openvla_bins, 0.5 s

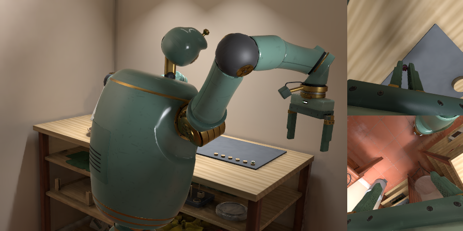R 359 68 1078, -5 97 22, -47 -22 86, 110. L 7 49 1844, -4 98 21, 19 -20 96, 13. Base. Camera 565, 5 -97 -22

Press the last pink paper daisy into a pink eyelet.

128 128 128 128 128 128 255 44 114 168 128 128 128 0 128 128 128
